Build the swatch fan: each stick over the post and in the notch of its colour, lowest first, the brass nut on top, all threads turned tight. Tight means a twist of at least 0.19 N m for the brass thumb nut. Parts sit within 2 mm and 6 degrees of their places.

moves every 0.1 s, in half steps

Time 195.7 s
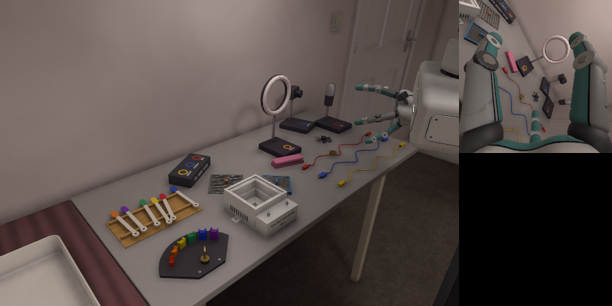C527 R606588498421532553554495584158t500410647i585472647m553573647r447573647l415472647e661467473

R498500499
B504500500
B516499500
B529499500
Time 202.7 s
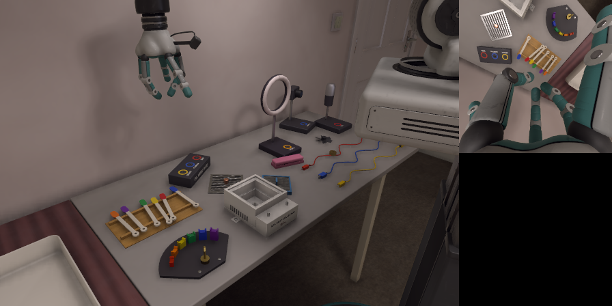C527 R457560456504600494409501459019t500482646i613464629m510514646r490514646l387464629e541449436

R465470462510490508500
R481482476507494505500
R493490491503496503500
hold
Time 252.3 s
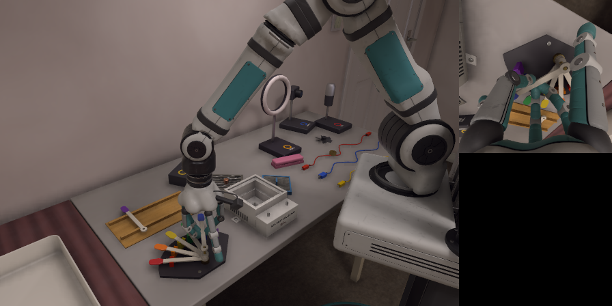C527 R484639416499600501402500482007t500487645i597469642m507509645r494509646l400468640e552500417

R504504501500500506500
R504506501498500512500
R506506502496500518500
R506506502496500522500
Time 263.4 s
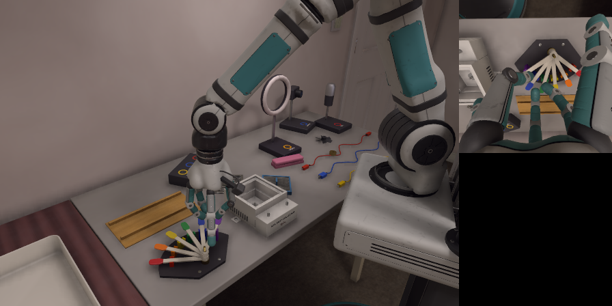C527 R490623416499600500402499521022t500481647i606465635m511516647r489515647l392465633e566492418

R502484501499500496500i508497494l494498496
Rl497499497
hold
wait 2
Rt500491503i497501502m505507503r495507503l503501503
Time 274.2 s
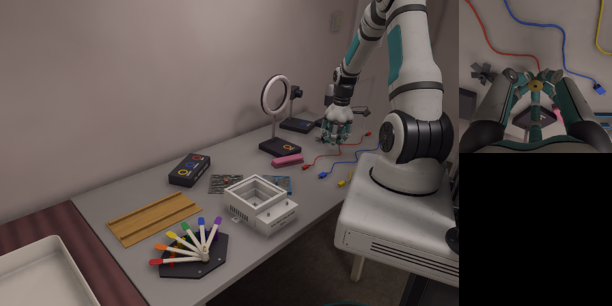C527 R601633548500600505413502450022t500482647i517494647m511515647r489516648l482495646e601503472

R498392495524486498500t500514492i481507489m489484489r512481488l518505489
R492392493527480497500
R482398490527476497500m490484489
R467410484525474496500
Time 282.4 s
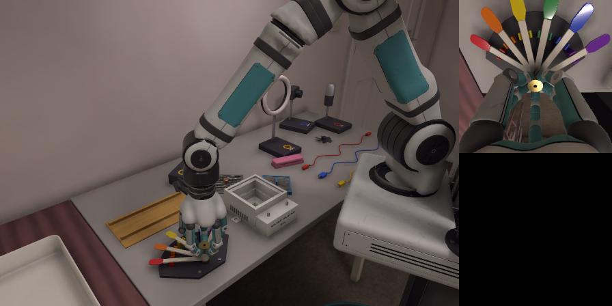C527 R487637403500600500596500471021t500482647i517495648m510515647r488516648l482495646e554499412

R504498501500600500500
R504498501500602500500
R502498501500602500500
R502498501499602502500
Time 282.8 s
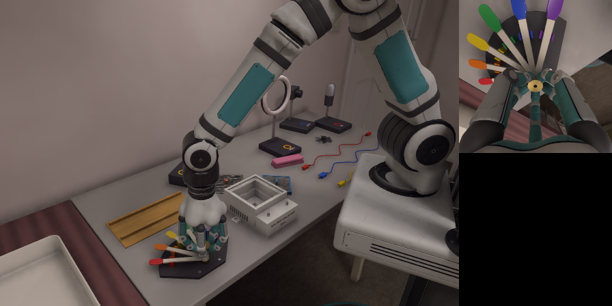C527 R487637403500600500549500413021t500482647i517495648m511515647r488516648l482495646e554499412

R502498501499602502500
R502498501500602500500t499514493i481509488l519506488
R502498501500602500500
R502498501500602500500
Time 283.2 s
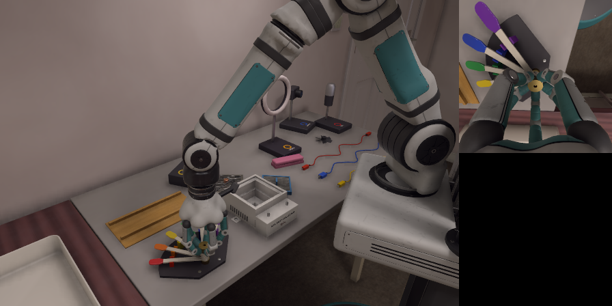C527 R487637403500600500475500403021t500482647i517495648m511515647r488516648l482495646e554499412

R502498501500602500500
R502498501499602502500
R502498501499602502500
R502498501500602500500
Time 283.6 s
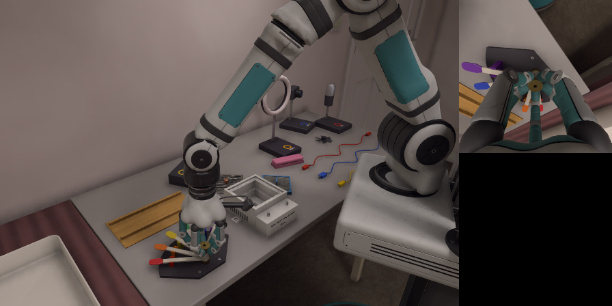C527 R487637402500600500414500448021t500482647i517495648m511515647r488516648l482495646e554499412

R502498501500602500500
R502496501500602500500
R502496501500604500500
R502496501500604500500
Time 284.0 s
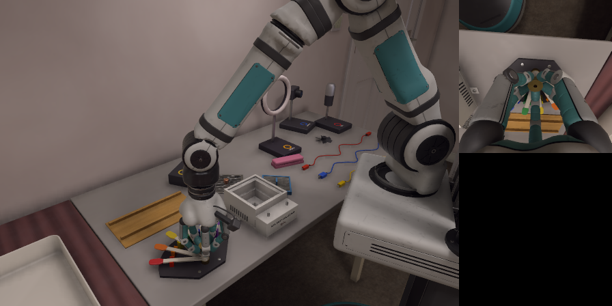C527 R487637402500600500403500524021t500482647i517495648m511515647r488516648l482495646e554499412

R502496501500602500500
R502496501500602500500
R502496501500602500500
R501496503502602501500
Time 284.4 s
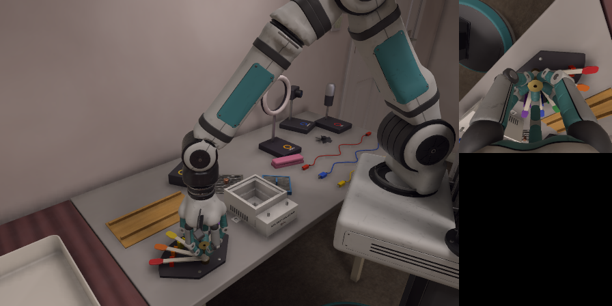C527 R487638402500600500447500585021t500482647i517495648m511515647r488516648l482495646e554499412

R501496503502602501500
R502496501499602502500t499514492i481510488l519505488
R504496501499602502500
R504496501500602500500
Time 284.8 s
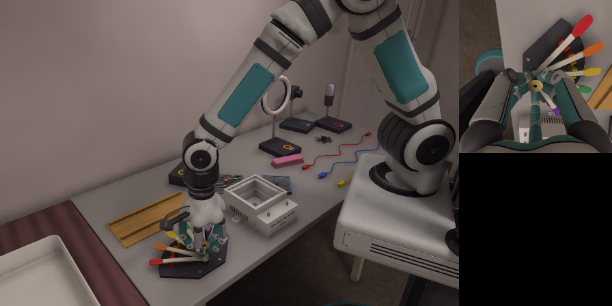C527 R487638402500600500521500598021t500482647i517495648m511515647r488516648l482495646e554499412

R502496501500602500500
R502496501500602500500
R504496501500602500500
R504496501500582500500
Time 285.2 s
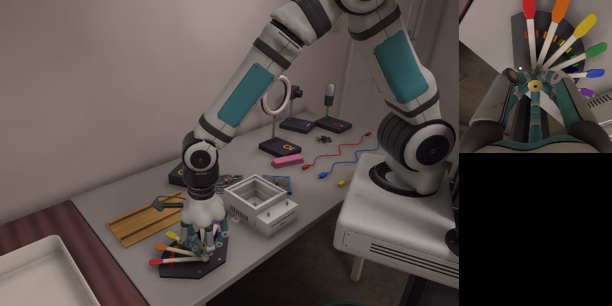C527 R487638402500600500583500555021t500482647i517495648m510515647r488516648l482495646e554499412

R502496501500552500500
R502496501500526500500
Rt499514493l519506488
Rt499514493
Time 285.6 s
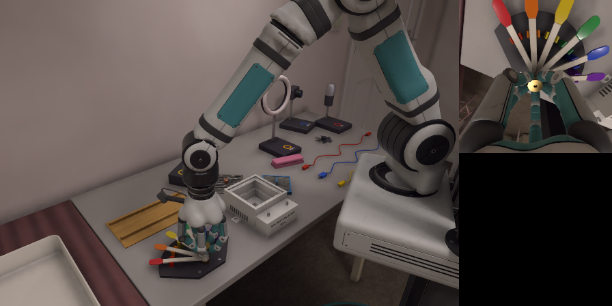C527 R487638403500600500595500533021t500482647i517495648m510515647r488516648l482495646e554499412

Rt499514493
Rt499513493i482509489m492485491r510481489l518506489
Rt499506497i491505495m496492496r505491495l509503495
Rt500499500i499500500m500499500r501500500l501500500
R504496501500498500500i501500500m500501500r500501500l499500500
R502496501500494500500
R502498501500482500500t500500499i501500499m501500499r500500499l500500499
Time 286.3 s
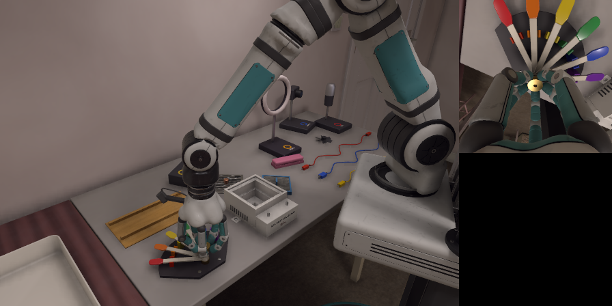C527 R487637403500600500594500535025t500480648i519494648m511517647r487517648l480494647e554499412

R502498501500466500500t500499499i501500499m501501499r499501499l499500499
R504498501500442500500t500495499i505498499m504503499r497504499l495498499
R504498501500414500500t500493499i507498499m505505499l493497499
R502498501498400499500t500496500i505498499m503503500l494498500
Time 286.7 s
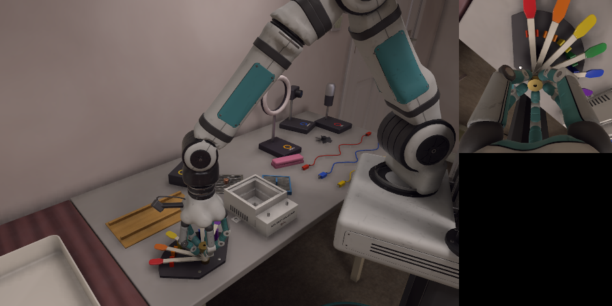C527 R487637403500600501570499571033t500476646i522493647m514519646r485520647l477493646e554499412

R502498501498396499500m501501500r499501500l498499501
R502498501499394502500l501500501
R503498499499394502500t500501500r501499499
R503498499500396500500
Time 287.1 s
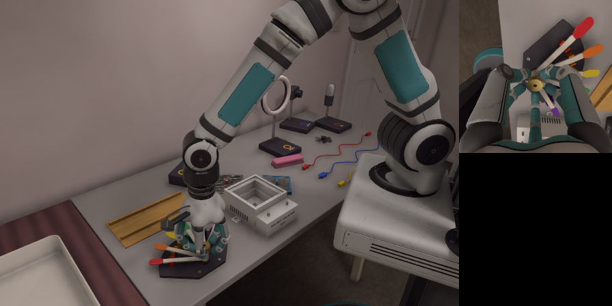C527 R487637402500600500498500600035t500474647i525492646m515521646r485521647l475492647e554499412

R502498501500396500500
R504498501500394500500i499500500
R504498501500394500500
R502498501500396500500
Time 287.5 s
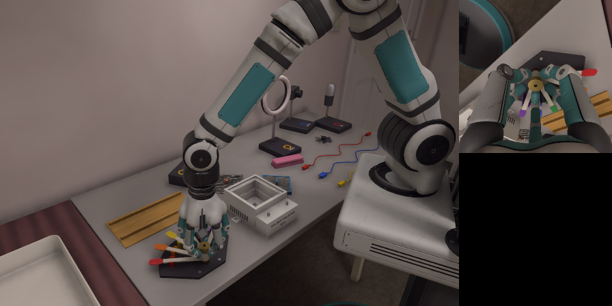C527 R487637402500600500427500569034t500475647i524492646m515521646r485520646l476492647e554499412

R502498501500396500500
R502498501500394500500
R502498501500394500500
R502498501500396500500
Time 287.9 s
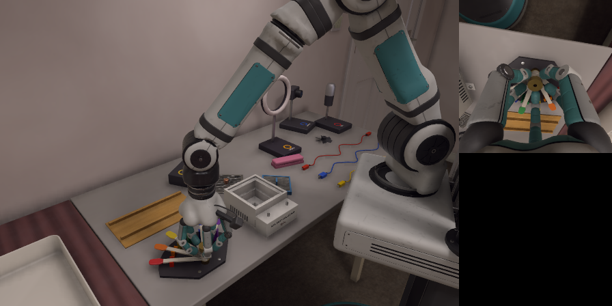C527 R487637402500600500400500496034t500475647i524492646m515521646r485520646l476492647e554499412

R502498501500396500500
R502496501500394500500
R504496501500394500500
R504498501500396500500
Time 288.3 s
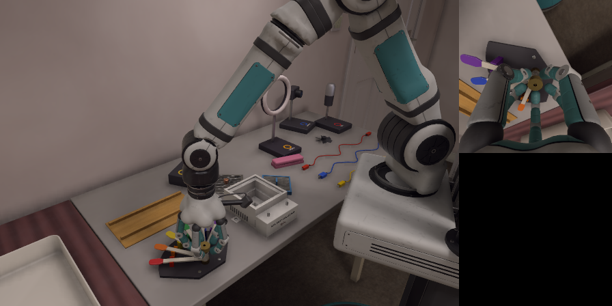C527 R487637402500600500433500426034t500475647i524492646m515521646r485520646l476492647e554499412

R502498501500396500500
R502498501499394502500
R502498501499394502500
R504498501500396500500
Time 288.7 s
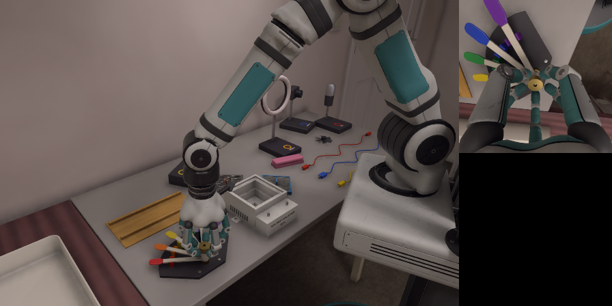C527 R487637402500600500506500400034t500475647i524492646m515521646r485520646l476492647e555499412

R502498501500396500500
R502498501500394500500
R502498501500394500500
R504498501500396500500
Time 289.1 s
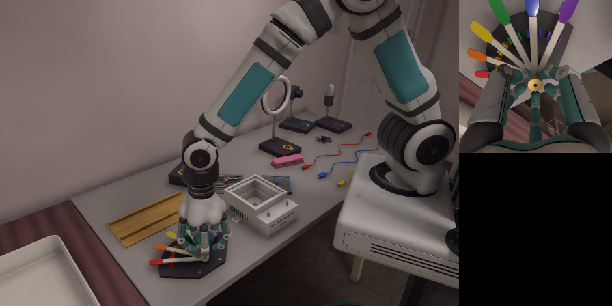C527 R487637402501600500576500435034t500475647i524492646m515521646r485520646l476492647e554499412

R504498501499396502500
R502498501499416502500t500504500i497501500m498498500r502497500l503501500
R502498501500448500500t500505500i496501500m498497500l505502500
R502498501500482500500t500505500i496501500m498497500r502496500
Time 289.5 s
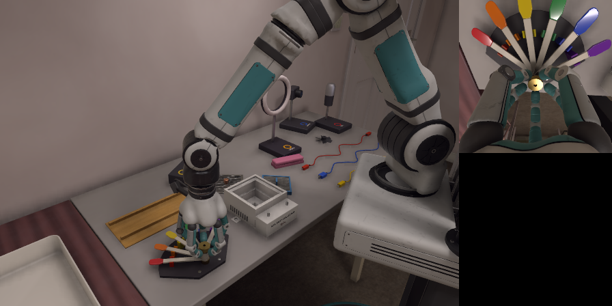C527 R487637402500600500599500490030t500478647i522493646m514519646r487519646l478493647e554499412

R502498501500510500500t500505500i496501500m498496500r503496500l505502500
R502498501500542500500t500505500i496502500m497496500r503496500l505502500
R504498501500576500500t500500499i495502500r503496500l503501500
R504498501500598500500t500503498i497501498m498498498r502497498l504501498
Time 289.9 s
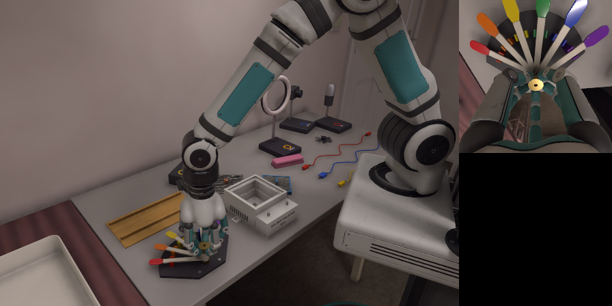C527 R487637402500600500592500461024t500480647i519494647m513517647r489516647l481494648e554499412

R504498501500602500500t500508495i490503494m494492494r506492494l511503494
R502498501500602500500t500514493i485505490m490488491r509487490l517505489
R502498501500602500500t500514493i483506490m489486491r510485490l518506489
R503496499500602500500
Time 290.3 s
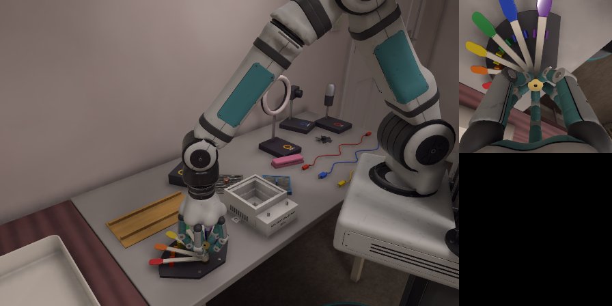C527 R487637402500600500539500408021t500482646i518494646m512515646r489515646l482494646e554499412

R503496499500602500500
R502496501500602500500i484505491
R502496501500602500500
R502496501500602500500
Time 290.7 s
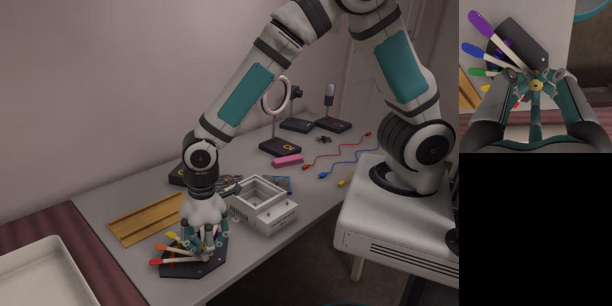C527 R487637402500600500472500404021t500482646i518494646m512515646r489515646l482494646e554499412

R502496501500602500500
R502496501500602500500
R502496501500602500500
R502496501500602500500
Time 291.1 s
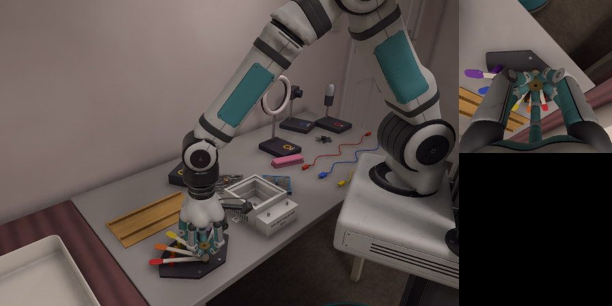C527 R487637402500600500409500459021t500482646i518494646m512515646r489515646l482494646e554499412

R502496501500602500500
R502496501499602502500
R502496501499602502500
R502496501500602500500
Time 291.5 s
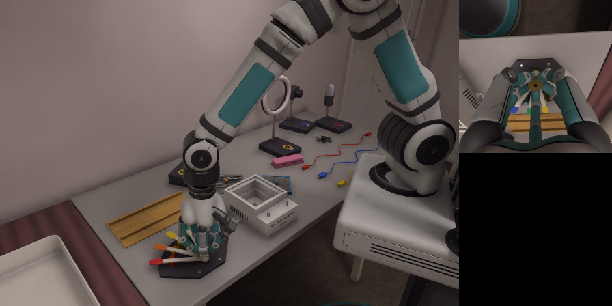C527 R487637402500600500406500534021t500482646i518494646m512515646r489515646l482494646e554499412

R501496503500604500500i484504490
R501496503500602500500
R502496501500602500500
R502496501500602500500
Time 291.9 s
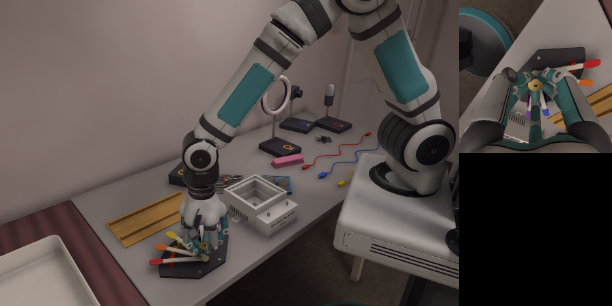C527 R487638402500600500457500590021t500482646i517494646m512515646r489515646l482494646e554499412

R502496501500602500500
R502496501500602500500
R504496501500602500500
R504496501499602502500
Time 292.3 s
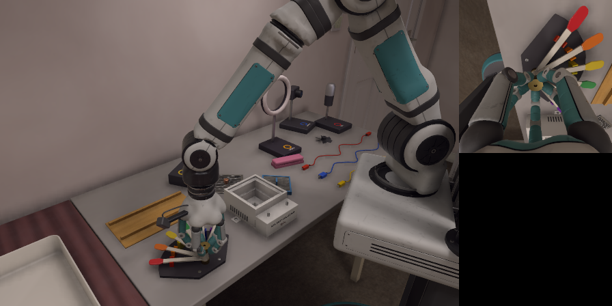C527 R487638402500600500532500595021t500482646i517494646m512515646r489515646l482494646e554499412

R504496501500602500500
R504496501500602500500
R504496501500594500500i484504491m488488490l516507490
R504496501500564500500
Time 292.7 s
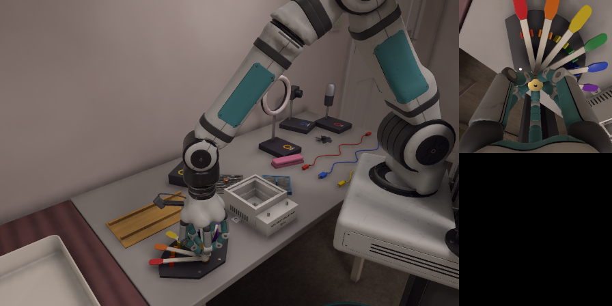C527 R487638402500600500584500554021t500481646i518494646m512515646r489515646l482494646e554499412

R504496501500534500500
R504496501502514501500
hold
R504496501500500500500
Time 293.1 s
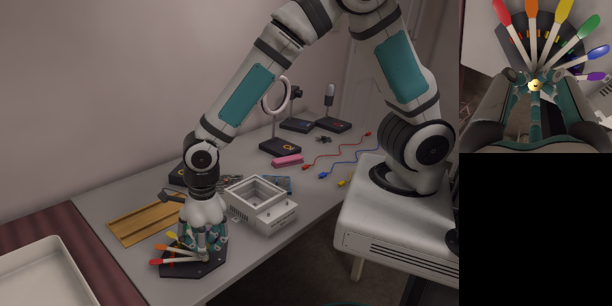C527 R487638402500600500595500532021t500481646i517494646m511515646r489515646l482494646e555499412

hold
hold
Rt500509496i489502495m493492495r506490494l511505494
R504496501500498500500t500502499i497501499m498498499r501498499l503501499
R504496501500494500500t500499500i501500500m500501500r500501500l499500500
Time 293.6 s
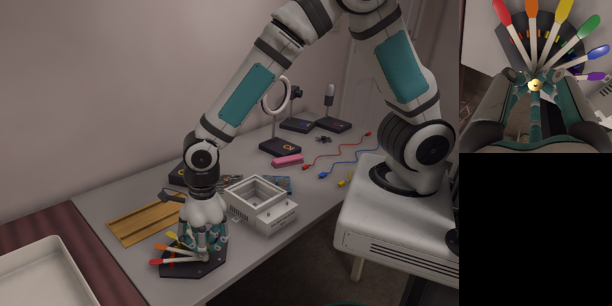C527 R487637402500600500594500533023t500480647i518494646m512516646r489515646l481494647e555499412

R502498501500490500500r500501500
R502498501500476500500t500500499m500501499
R502498501500458500500t500499499i501500499m501501499r500501499l499500499
R502498501500430500500t500496499i503498499m503503499r498503499l497499499
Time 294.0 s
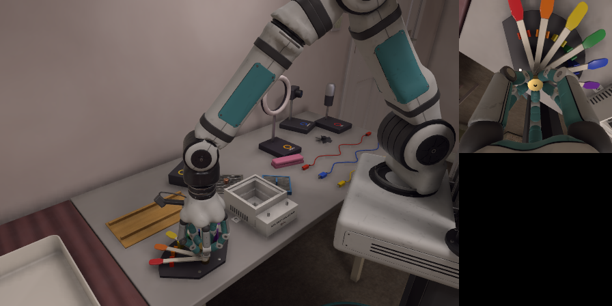C527 R487637402500600500587500549025t500479646i520494646m512517645r488516646l480493647e554499412

R502498501500406500500t500496500i504498499m502503500r498504499l496499499
R502498501500396500500i503498500m501501501r498503500l497499500
R502498501500396500500i501499501m500500501
R501498503500396500500i501500501m500500501r499501501
